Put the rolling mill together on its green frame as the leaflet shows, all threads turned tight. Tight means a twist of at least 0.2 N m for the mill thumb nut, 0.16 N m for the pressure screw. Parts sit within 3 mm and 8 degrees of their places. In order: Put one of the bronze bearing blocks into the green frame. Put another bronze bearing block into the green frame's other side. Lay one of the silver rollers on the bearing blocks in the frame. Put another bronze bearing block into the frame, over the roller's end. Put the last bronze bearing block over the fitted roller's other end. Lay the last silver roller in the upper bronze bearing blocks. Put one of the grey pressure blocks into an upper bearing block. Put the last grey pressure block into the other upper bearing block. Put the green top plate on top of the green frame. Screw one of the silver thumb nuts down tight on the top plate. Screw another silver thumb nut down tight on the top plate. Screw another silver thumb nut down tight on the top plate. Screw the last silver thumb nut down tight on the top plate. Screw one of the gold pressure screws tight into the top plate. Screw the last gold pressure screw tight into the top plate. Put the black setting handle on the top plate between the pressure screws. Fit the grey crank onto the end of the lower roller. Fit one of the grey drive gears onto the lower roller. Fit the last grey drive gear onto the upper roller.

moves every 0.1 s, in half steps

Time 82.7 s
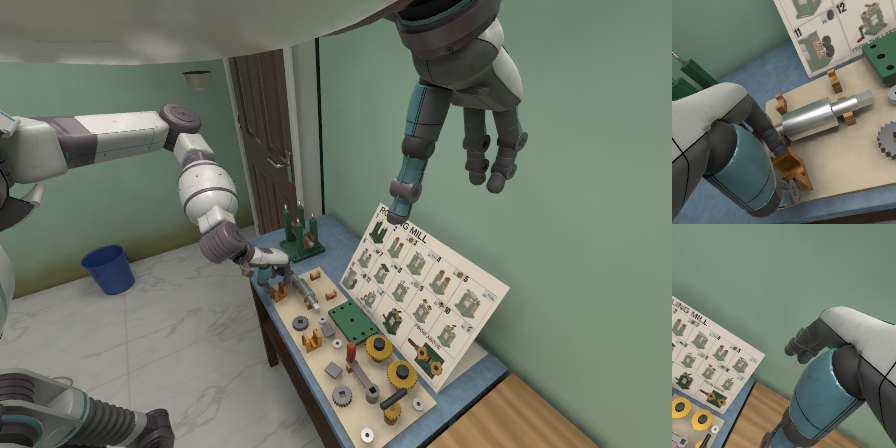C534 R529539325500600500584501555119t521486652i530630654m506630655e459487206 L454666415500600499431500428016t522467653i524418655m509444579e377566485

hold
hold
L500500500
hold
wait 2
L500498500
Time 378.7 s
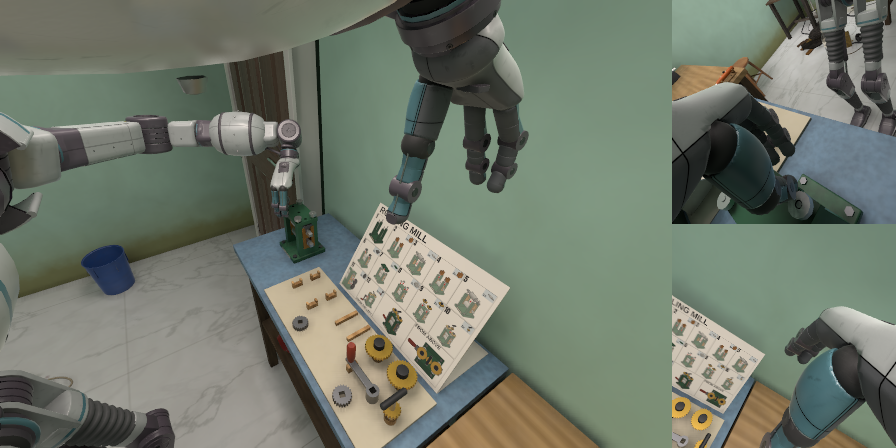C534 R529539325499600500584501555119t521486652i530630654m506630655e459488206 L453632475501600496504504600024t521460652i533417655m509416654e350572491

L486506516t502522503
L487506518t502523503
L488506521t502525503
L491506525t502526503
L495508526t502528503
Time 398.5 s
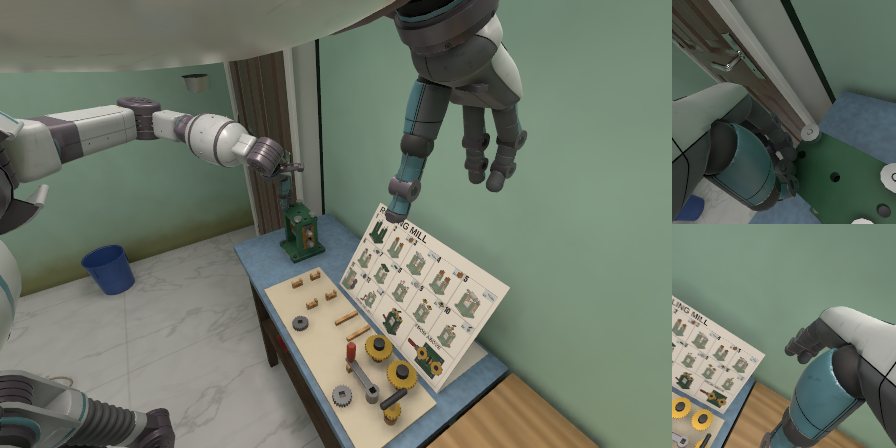C534 R529538325499600500584501555119t521486652i530630654m506630655e459488206 L453633485501600499505499400015t521460653i534424655m508424654e346560493

L499500502500530500500
L497500501500548500500
L497500501501554498500
L497500501501554498500e440486502
L499498502501554498500
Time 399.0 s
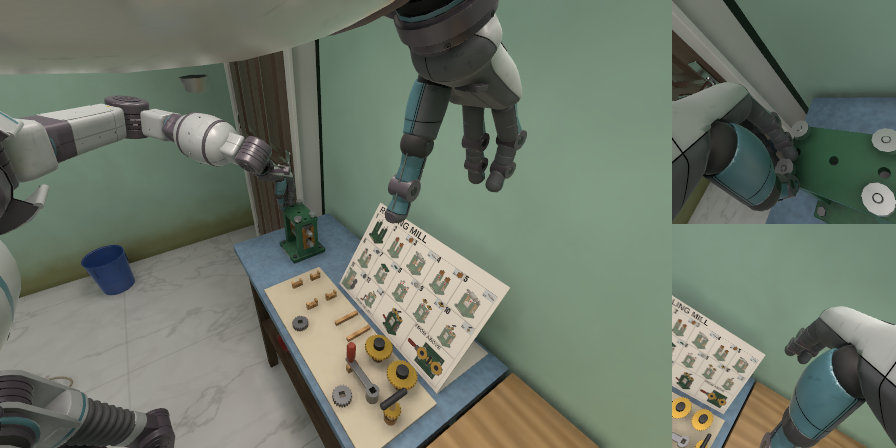C534 R529538325499600500584501555119t521486652i530630654m506630655e459488206 L453633485500600500470500405015t522459653i535425655m508425654e336559494

L499498502500556500500
L499500502498556499500
L499498502499554497500
L499498502499554497500
L499498502501554498500e455488497
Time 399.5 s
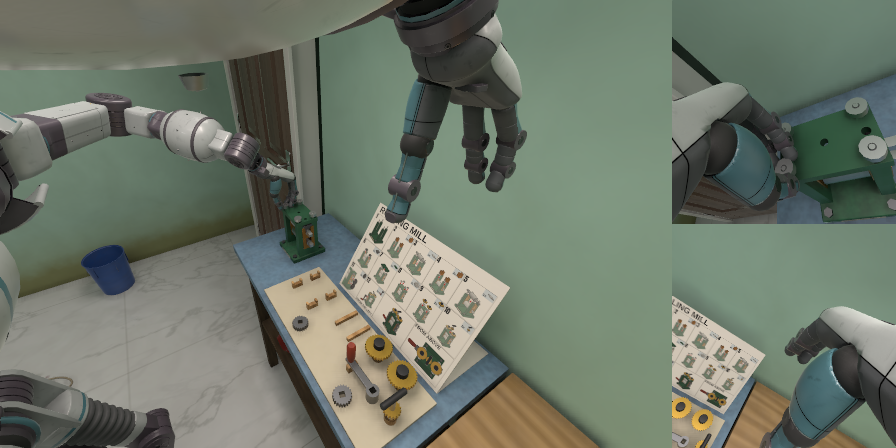C534 R529538325499600500584501555119t521486652i530630654m506630655e459488206 L452633485500600500430500428015t522459653i535425655m508425654e323557493

L499498502499554497500
L499500502498554499500
L499500502498556499500
L499500502500556500500
L499500502498554499500
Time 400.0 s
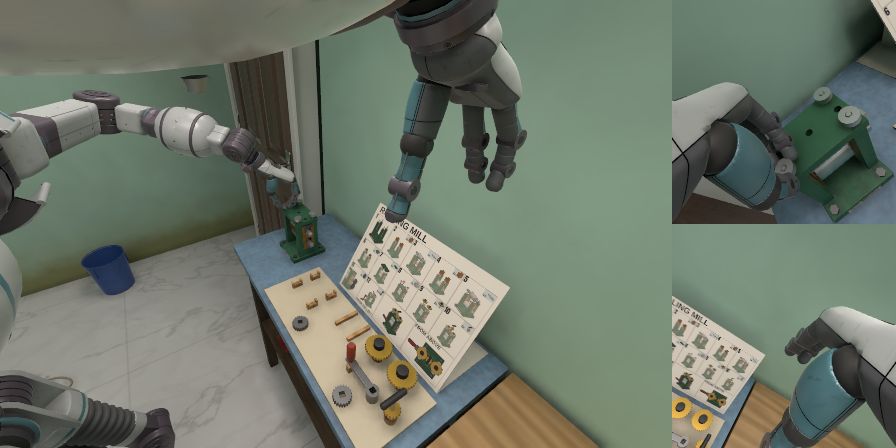C534 R529538325499600500584501555119t521486652i530630654m506630655e459488206 L452633486500600500405500468014t523459653i535424655m508425654e316555493

L499500502498554499500t501473490e498488499
L499500502498554499500
L501500503500554500500
L501500503500554500500
L501500503500554500500
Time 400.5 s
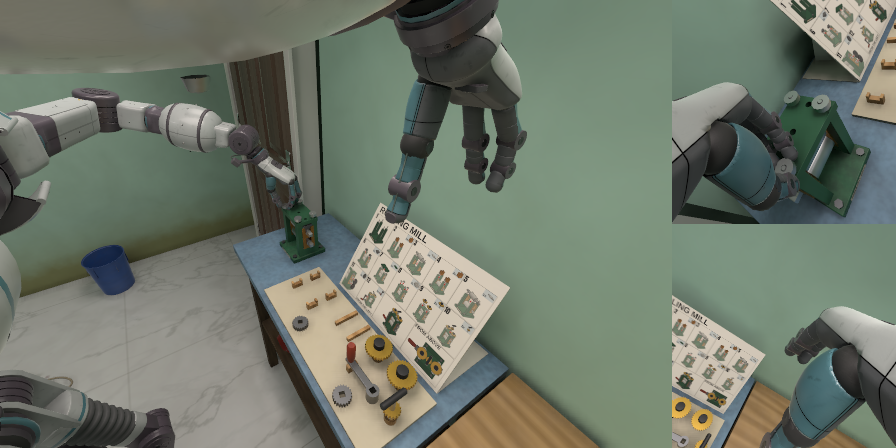C534 R529539325499600500584501555119t521486652i530630654m506630655e459488206 L452633486500600500401500514014t522459653i535424655m508424654e317554493

L502500501498554499500
L502500501498554499500
L504500502500556500500
L504500502500556500500e544510504
L504500502499554502500
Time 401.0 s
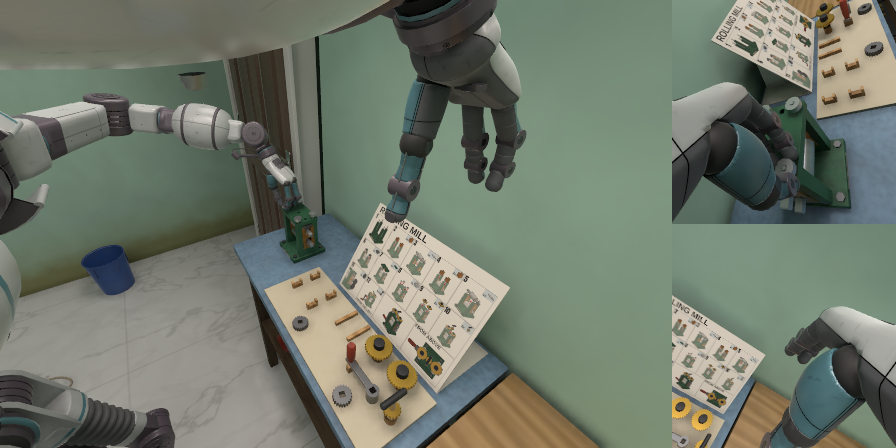C534 R529538325500600499584501555119t521486652i530630654m506630655e459488206 L452633486501600500418501557014t522459653i535424655m508424654e324557494

L504500500499554502500
L504500500499554502500
L504500500500556500500e555506500
L504500500502556501500
L504500500502554501500
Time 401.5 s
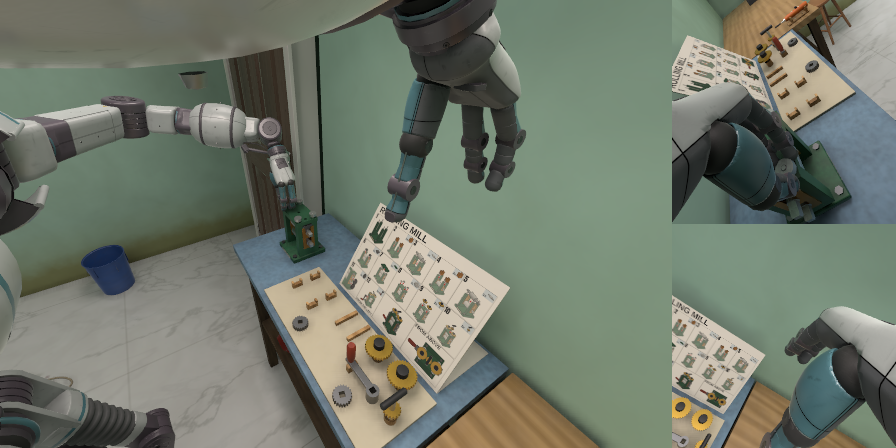C534 R529538325500600499584501555119t521486652i530630654m506630655e459488206 L453633486502600499452502588014t522459653i535424655m508425654e336559494

L503500499501554503500
L503502499501554503500
L503502499501556503500e564498494
L503500499501554503500t500474490
L503500499501554503500
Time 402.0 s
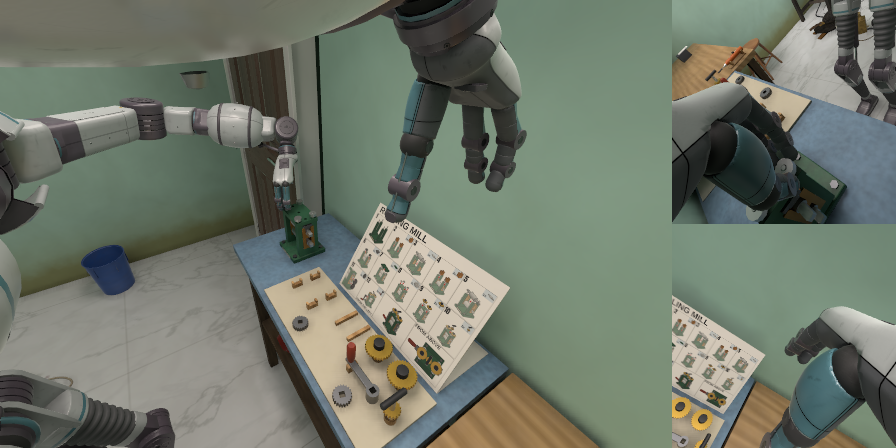C534 R529538325500600499584501555119t521486652i530630654m506630655e459488206 L453633486502600499497501600014t522459653i535424655m508424654e350560493

L503500499502554501500
L503500499502556501500e554496491
L501500498502556501500
L501500498501556503500
L501500498501554503500
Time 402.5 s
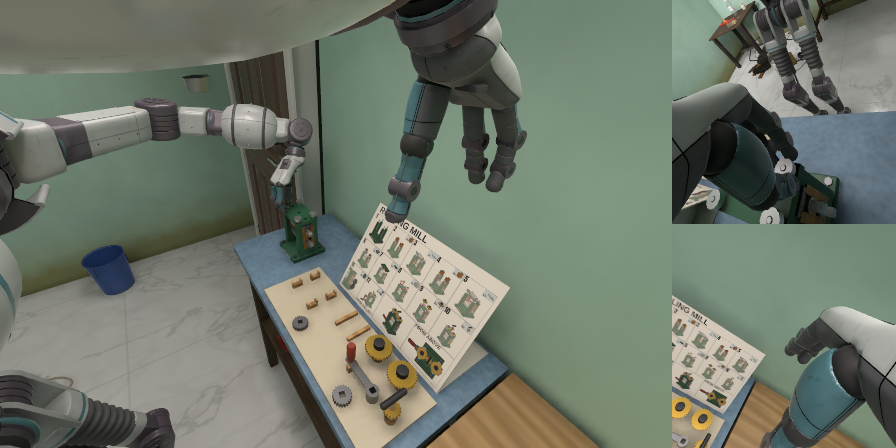C534 R529539325499600499584501555119t521486652i530630654m506630655e459488206 L453633486502600499542500591014t522459653i535425654m508424654e362560491

L503500499501554503500e544490489
L501500498502554501500
L501500498502556501500
L501500498502544501500
L500500500501524503500
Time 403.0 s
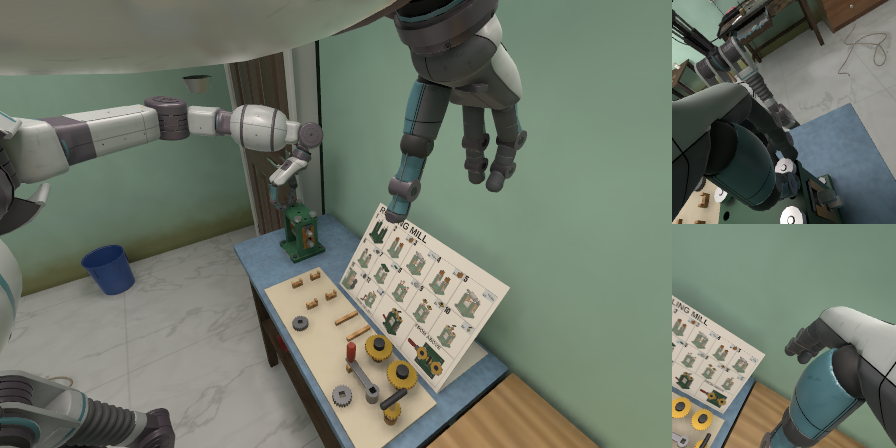C534 R529539325499600499584501555119t521486652i530630654m506630655e459488206 L454633486502600499577499564014t524459653i535424655m508425654e370559489

Lt497475491i496515495
hold
hold
hold
L500500500500514500500e505490498
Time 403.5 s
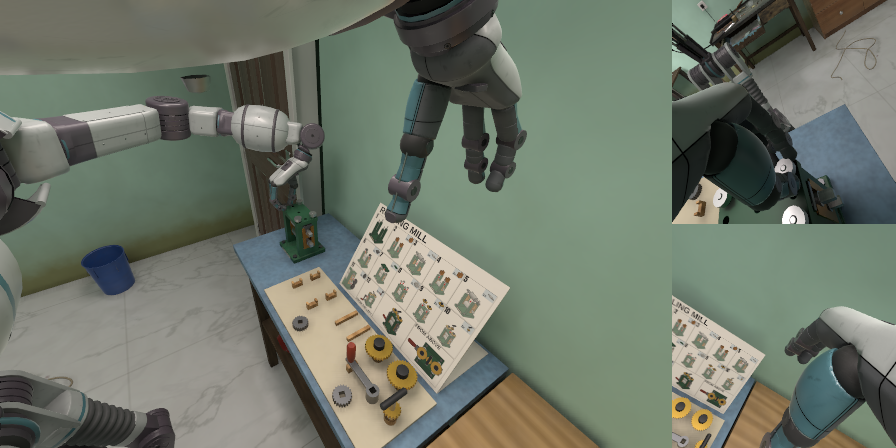C534 R529538325499600500584501555119t521486652i530630654m506630655e459488206 L453633486501600500579500562014t523459653i533424655m508425654e371559488

L500500500500526500500e512480497
L500500500500522500500
hold
Lt496474490
hold
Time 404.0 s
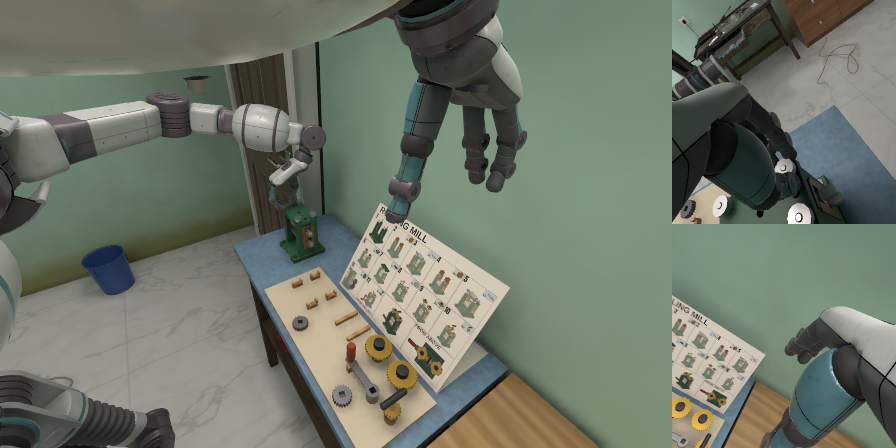C534 R529539325499600500584501555119t521486652i530630654m506630655e459488206 L453633486501600500585500552014t524459653i533424655m508425654e373556488

hold
L500500500500516500500
L500500500500528500500e511480496
L500500500500524500500t495475490
hold
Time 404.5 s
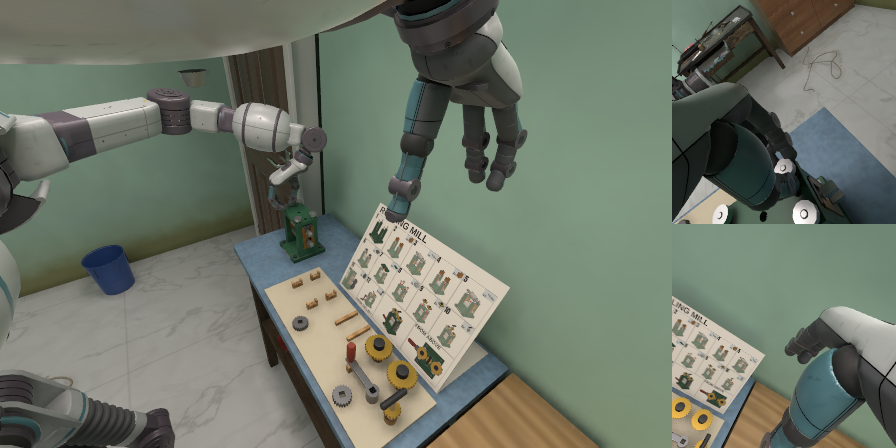C534 R529538325500600500584501555119t521486652i530630654m506630655e458488206 L453633486501600499591500541014t522459653i533424655m508424654e374554488

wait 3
Lt498487496i499507498m500506497
Lt501500500i500500501m500501500
Lt500501500i500499500m500499500
hold
Lt499500500i499500499m500499500
Lt499501500i499499500m500499500
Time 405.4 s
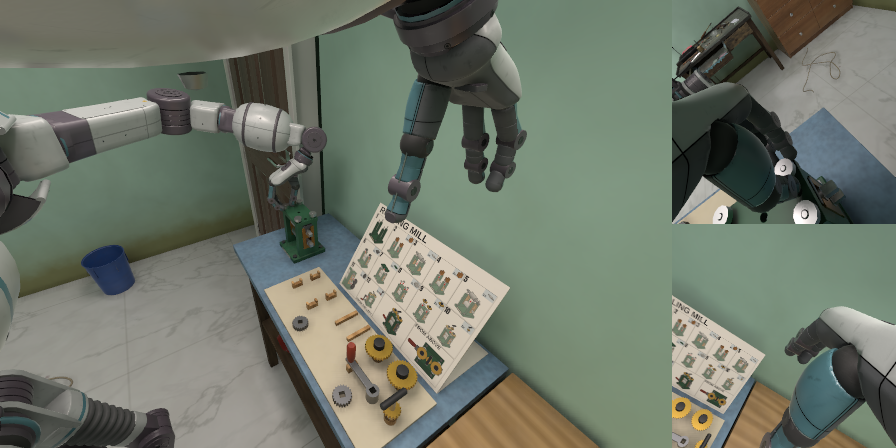C534 R529538325499600500584501555119t521486652i530630654m506630655e459488206 L453633486501600499591500541019t522462653i533423655m508422655e374554488

Lt499504500i499495500m500495500
Lt499507499i500492499m501492499
Li500492499m501492499
Lt500503500i501497500m501497500
Lm501501501
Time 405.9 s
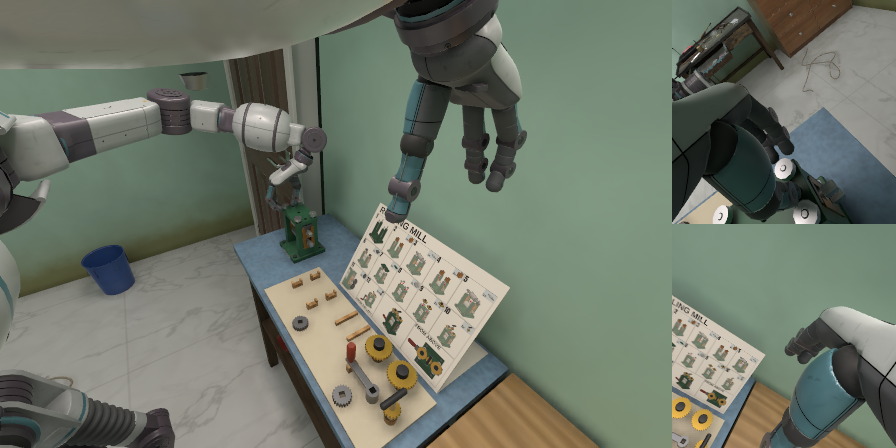C534 R529538325499600500584501555119t521486652i530630654m506630655e459488206 L454633486501600499591499541034t521468653i533414654m509414654e374554488

Li500502501
Li500502500
Li500501500
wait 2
L498498499500454500500t500499500e484504506
L497494501500408500500
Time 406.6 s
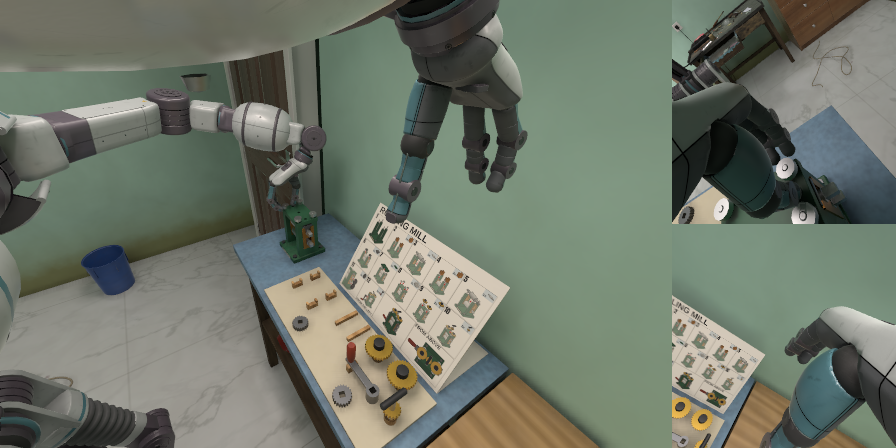C534 R529539325499600500584501555119t521486652i530630654m506630655e459488206 L454632485501600500582499557031t521468653i534416655m509416655e373554488

L496496505498380499500e436514520
L496498505496378498500
L497500503496378498500e401508521
L496500500496378498500
L498498499499378497500e376496517
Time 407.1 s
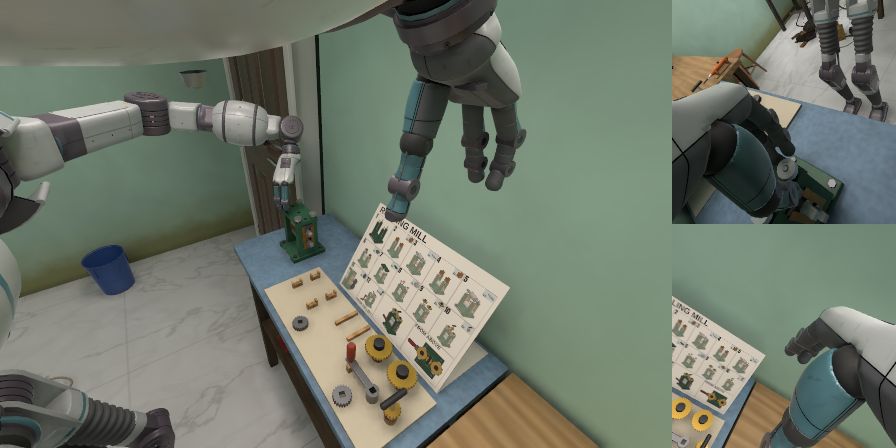C534 R529538325499600500584501555119t521486652i530630654m506630655e459488206 L453632486500600500493500600031t521467653i534416655m509416655e354556493

L496500500499380497500
L497498501497386497500e377486506
L496500500498394495500
L496502498498422495500
L499502497498460495500
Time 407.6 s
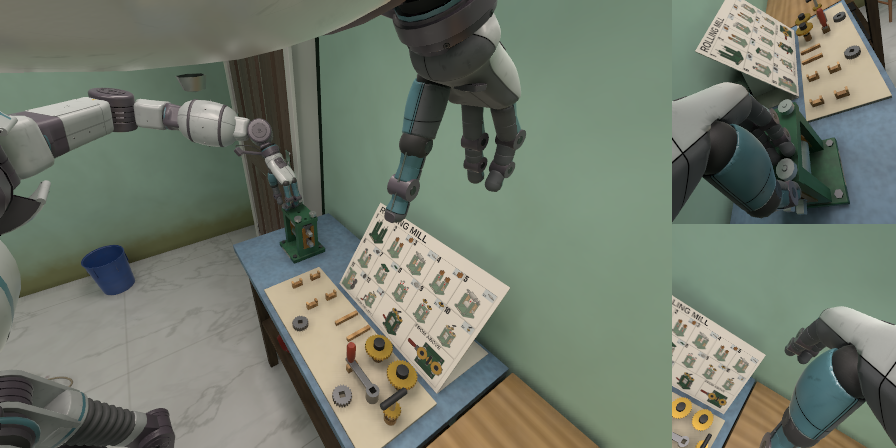C534 R529538325499600500584501555119t521486652i530630654m506630655e459488206 L453632486499600500421500561031t521467653i534416655m509416655e328554494

L500506500
hold
L502502501
hold
hold
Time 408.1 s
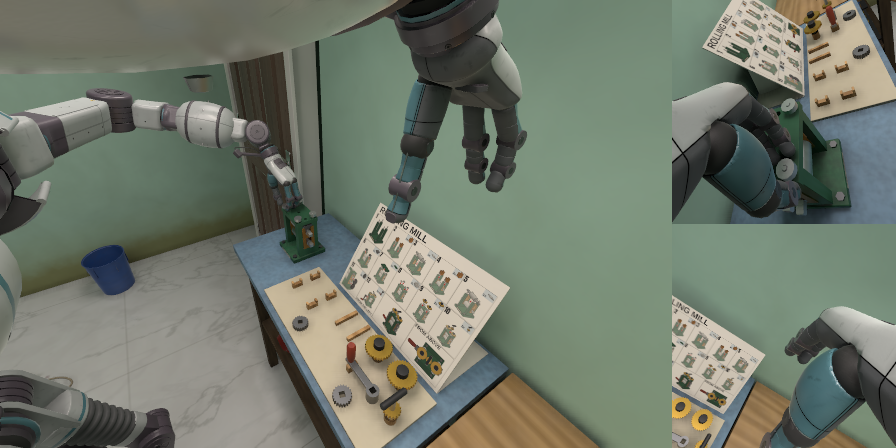C534 R529539325499600500584501555119t521486652i530630654m506630655e459488206 L453633486501600499420501560031t521467653i534416655m509417655e326554494

Lt500498500i500503500m500503500
L500498500t500496500i500506500m500506500
Lt500496500
L500498500500504500500t500496500i500506500m500506500
L500500500500522500500t500496500i500501500m500506500
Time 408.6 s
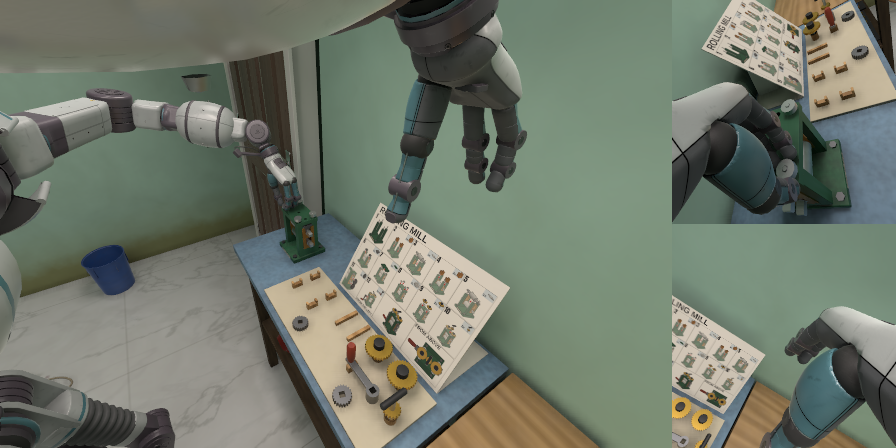C534 R529538325499600500584501555119t521486652i530630654m506630655e459488206 L453632486501600499421501562020t521463653i534422655m509423655e326554494

L500502500500540500500t500496500m500501499e539504502
L500502500500550500500t500496499i499504499m500504498
L500502500500554500500t501485495i499510497m499508496
L500502500501554503500t502476491i498515495m499513494
L500500500501554503500i498513496m499512495e560504498
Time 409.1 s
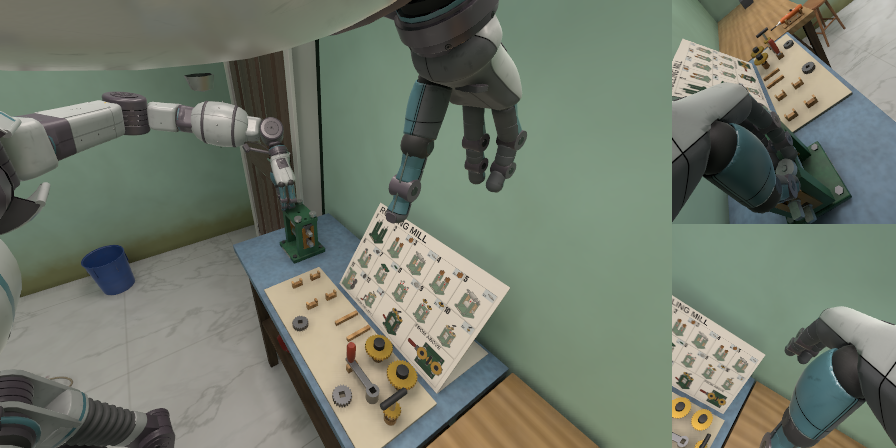C534 R529539325499600499584501555119t521486652i530630654m506630655e459488206 L453632486501600499455501589015t524460653i534424655m509426654e336556494

L500500500501554503500t500482494i498511496m500508496
L500500500500552500500t498480493i498512496m500509496
L498500499502540501500t497477492i498514495m500510496
L498500499501528503500t496476491
L498500499501520503500t495476491i497514495e525494498
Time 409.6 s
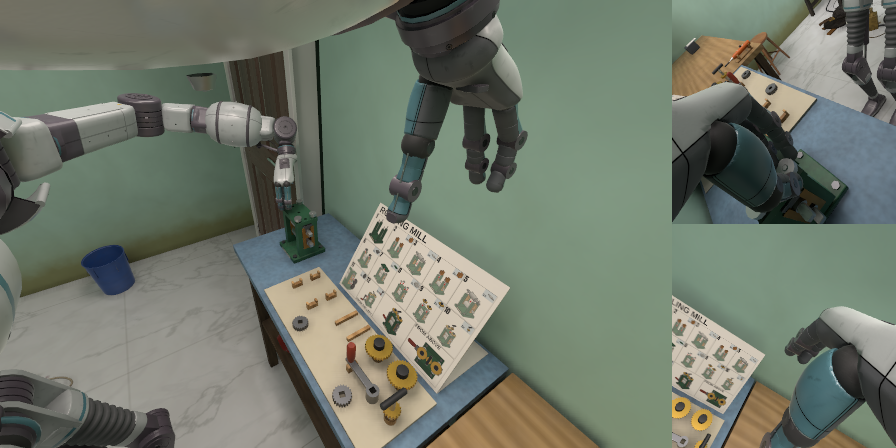C534 R529539325499600499584501555119t521486652i530630654m506630655e459488206 L453633486501600499488501599014t527460652i535424654m508427653e348558493

L498500499499518502500t494476491
L498500499502518501500
L498500499502518501500
L497500501502520501500
L500500500500496500500t493476491m500508496
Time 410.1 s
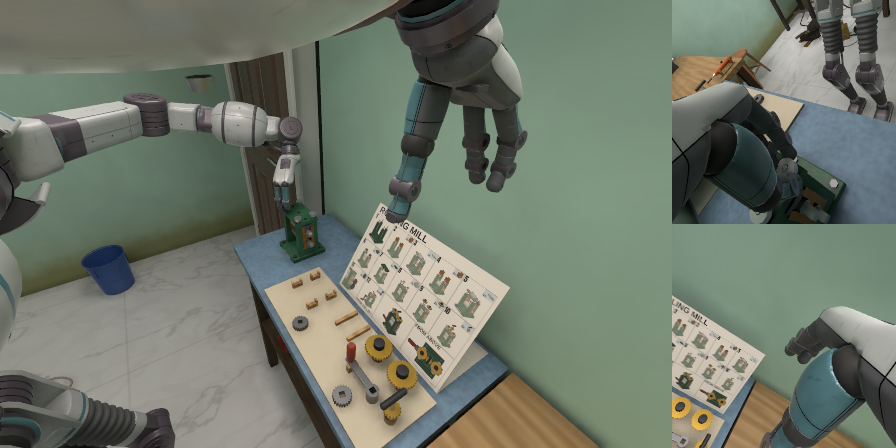C534 R529539325499600500584501555119t521486652i530630654m506630655e459488206 L454633486501600499503501600014t524460652i534423655m508428653e353557493

hold
hold
hold
hold
L498500499500518500500
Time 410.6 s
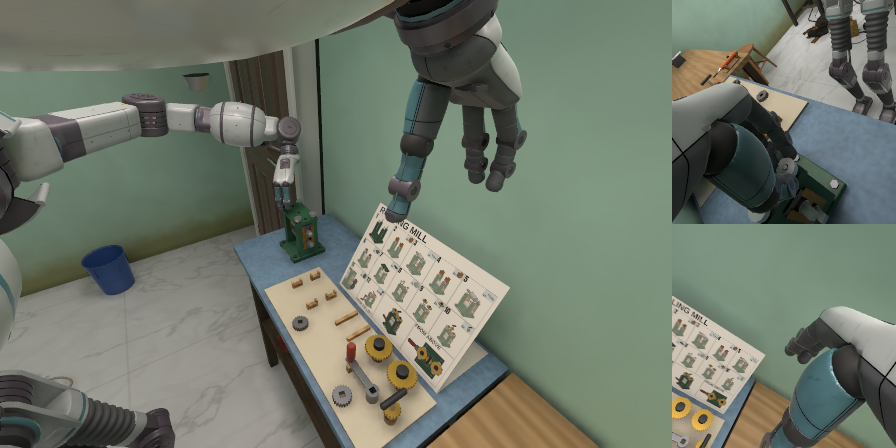C534 R529539325499600500584501555119t521486652i530630654m506630655e459488206 L454633486501600499497501600014t522459652i534423655m508428653e351558493

L498498499500532500500
L498500499500528500500
Lt497477492i498516495m500507498
hold
hold
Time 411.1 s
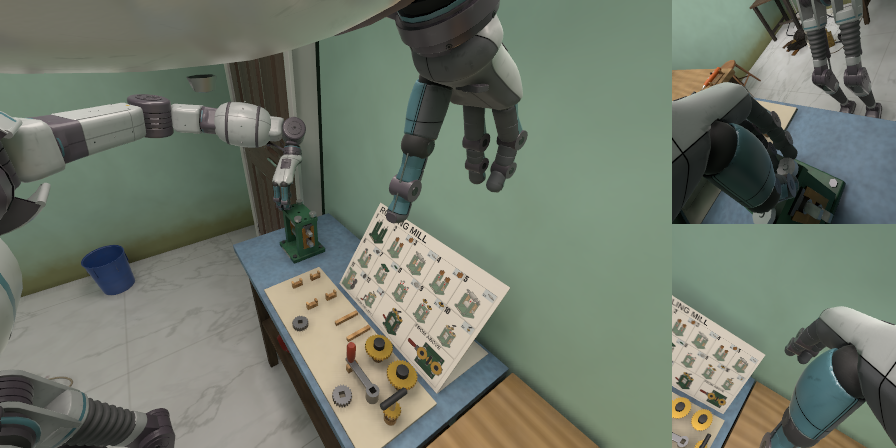C534 R529539325499600500584501555119t521486652i530630654m506630655e459488206 L454633486501600499511501599014t522460652i535423655m508429654e355558492

hold
L500500500500500500500
hold
hold
hold
L500500500500500500500
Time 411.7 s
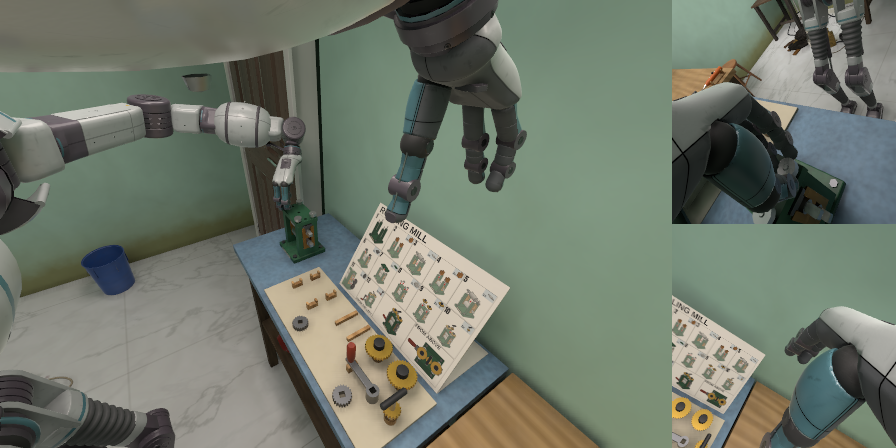C534 R529538325499600500584501555119t521486652i530630654m506630655e459488206 L454632486501600498511502599013t522459652i535423655m508429654e355558492

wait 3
Lt497483494i497512496m501504498
Lt499495498i499503499m500501499
Lt500501500i500499500m500499500
hold
Lt499500500m500499500
Lt499500500i500499500m500498500
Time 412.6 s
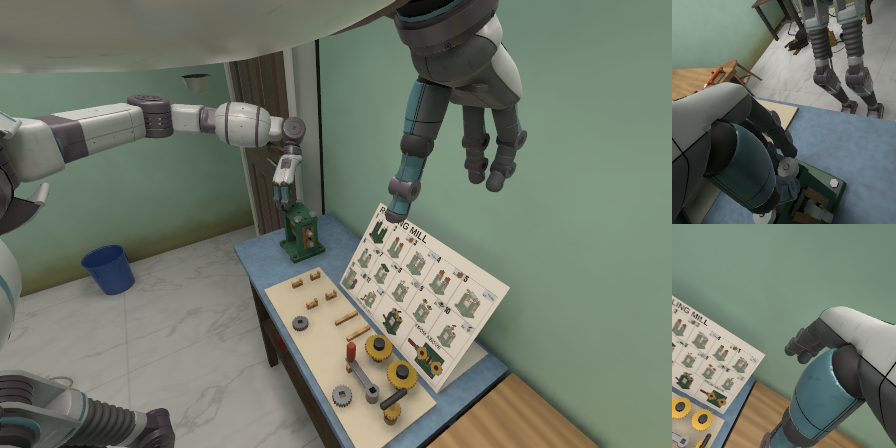C534 R529538325499600500584501555119t521486652i530630654m506630655e459488206 L454632486501600498510502599017t522462653i535421655m508428654e355558492

Lt499503500i500497500m500496500
Lt499507500i500494499m500489500
Lt499508500i499495499m501487500
Lt500504501i499498500m501491501
Lm501498501
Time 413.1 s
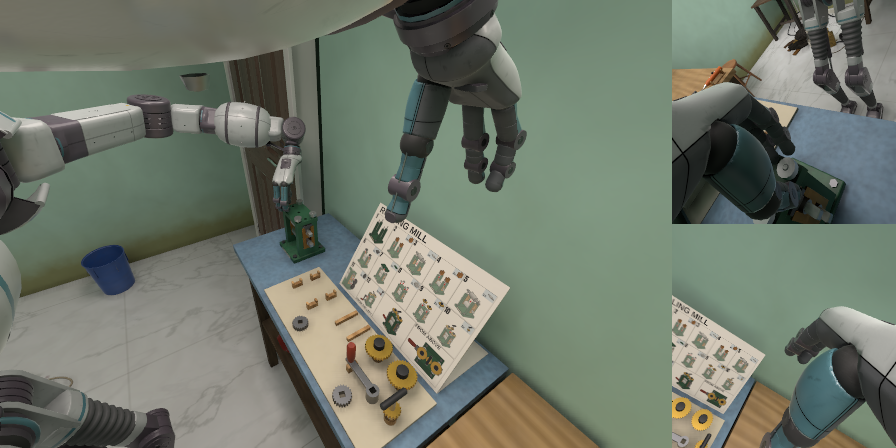C534 R529538325499600500584501555119t521486652i530630654m506630655e459488206 L454632486501600498511502599034t521469653i534416655m509414654e355558492

Lt500499500
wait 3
L500476496502502501500t500501500i500499500m500499500
L503454488502500501500
L523452458500490500500
L540472426500478500500e507488499
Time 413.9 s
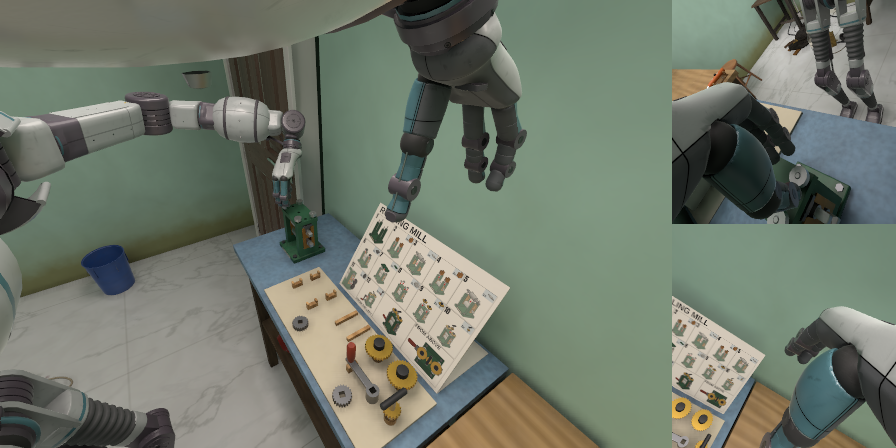C534 R529538325499600500584501555119t521486652i530630654m506630655e459488206 L455626483501600499509501600034t521469653i534415655m509415654e355556492

L554490404498470499500e512494499
L558496399498464499500e510496498
L556502398496462498500e510502498
L556498400497460497500e510500498
L553498401497460497500e512498499
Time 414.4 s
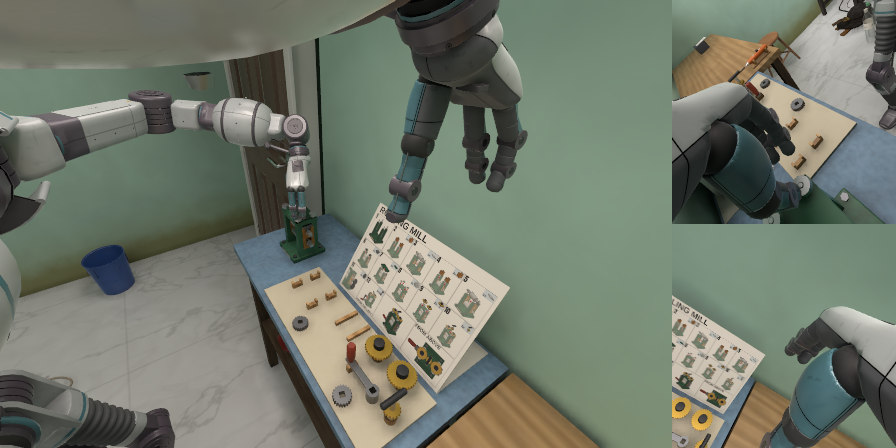C534 R529538325499600500584501555119t521486652i530630654m506630655e459488206 L469624459501600499479501598034t521469653i534415655m509415654e359555492

L554500399497458497500e517496497
L554500399497458497500e524492495
L556498400497458497500e529486493
L556502400497460497500e536484492
L556500398497460497500e547478488
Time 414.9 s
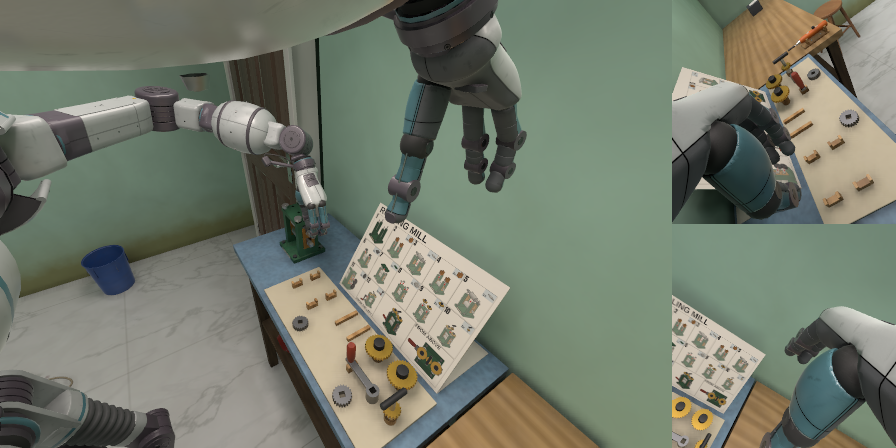C534 R529539325499600499584501555119t521486652i530630654m506630655e459488206 L483625434501600498447502584034t521469653i534415655m509415654e366552490

L556502398499460497500e556472483
L557506396499462497500e564464478
L558510395497464497500e574460472
L556514394497464497500
L557516396500466496500
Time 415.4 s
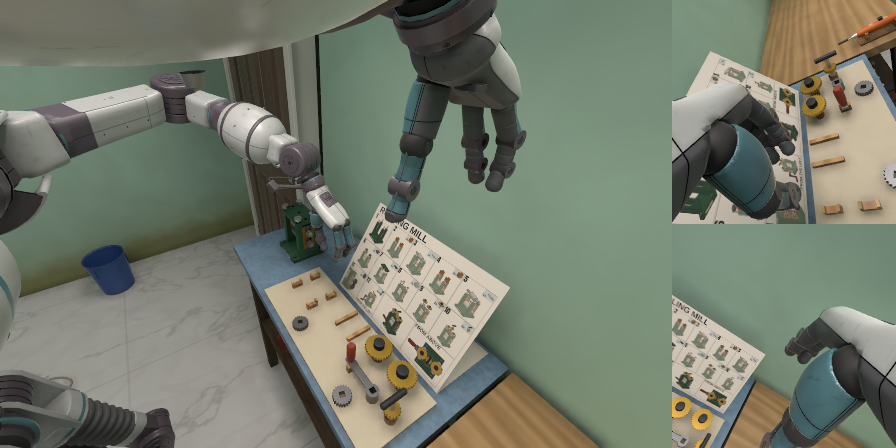C534 R529538325500600499584501555119t521486652i530630654m506630655e459488206 L497627409502600498422503563034t521469653i534415655m509415654e384543484

L555520396500468496500
L556522398499470497500e591500449
L556526398499472497500e591520444
L558526399499472497500e588534441
L556528398499472497500e585546437
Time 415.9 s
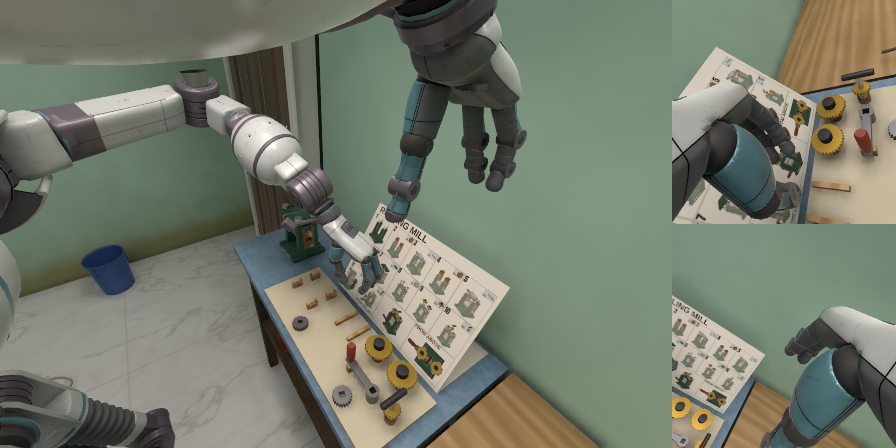C534 R529538325500600499584501555119t521486652i530630654m506630655e459488206 L511632384503600498409504541034t521469653i534415655m509415654e406544471

L554526404499472497500e579548437
L550522413502474496500e572546438
L539518432502480496500e554536448
L526512452501488498500e537526462
L512506477501494498500e518512480
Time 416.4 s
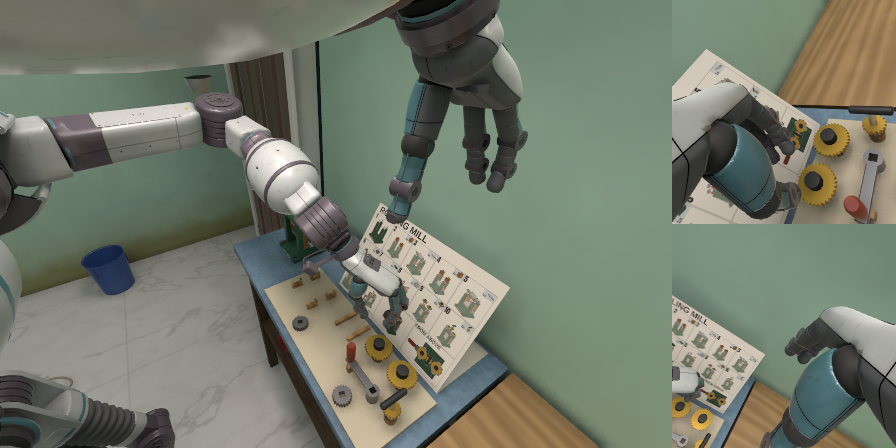C534 R529538325500600499584501555119t521486652i530630654m506630655e459488206 L522637365504600498403504523034t521469653i534415655m509415654e422553457

Le508506493
hold
hold
L502500501
hold
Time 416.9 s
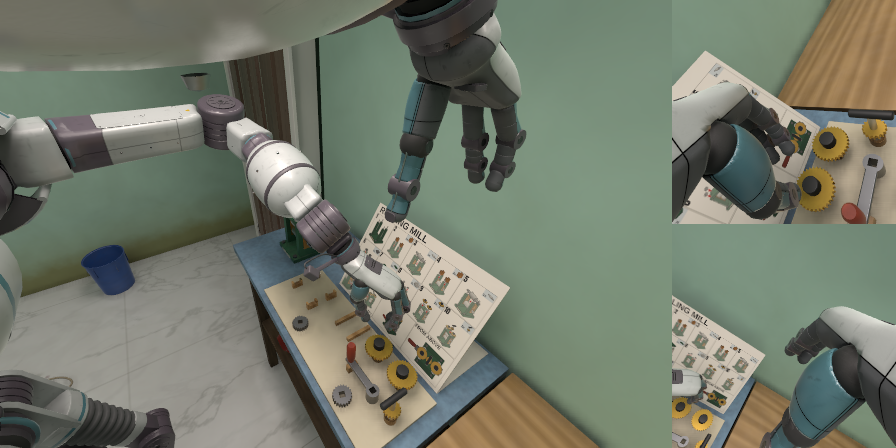C534 R529538325500600500584501555119t521486652i530630654m506630655e459488206 L522638364504600499403505522034t521469653i534415655m509415654e423554456

hold
hold
L502500501
hold
hold
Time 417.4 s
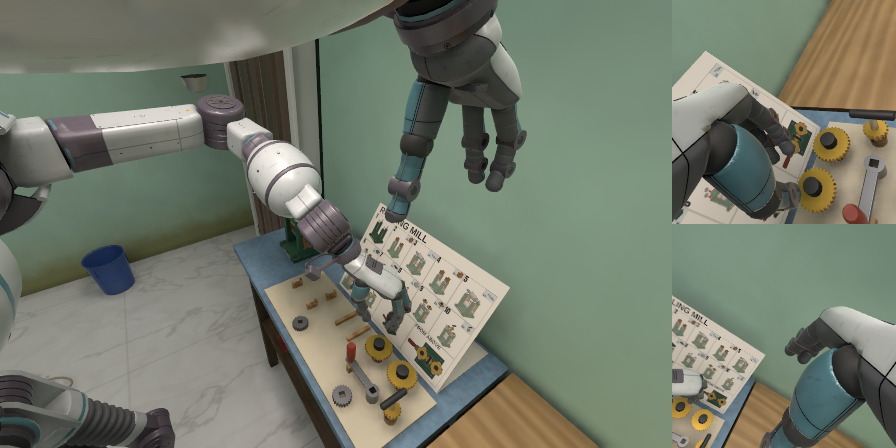C534 R529538325499600500584501555119t521486652i530630654m506630655e459488206 L523638364504600499403505522034t521469653i534415655m509415654e423554456

hold
L501520498
L503542499
L505564498498498499500e504544491
L507568499499498497500e505544489
L505568498
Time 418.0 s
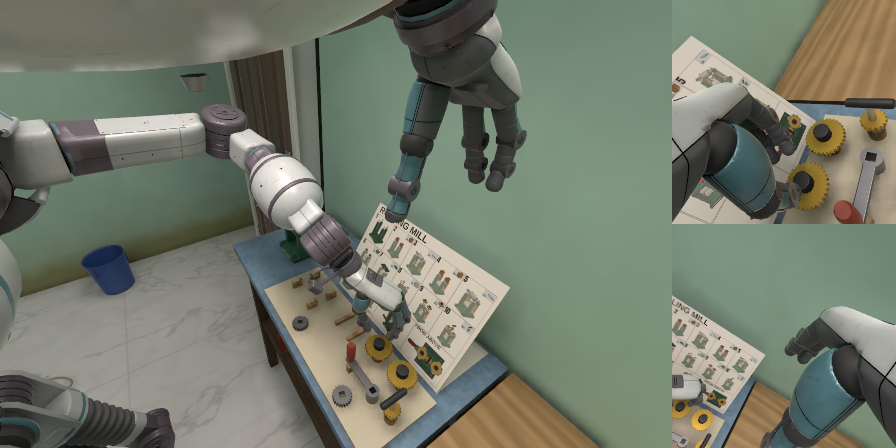C534 R529538325500600500584501555119t521486652i530630654m506630655e459488206 L524648364505600498402505521034t521469653i534415655m509415654e424561454

L503560497
L503544499
L502530501
L500516500
hold
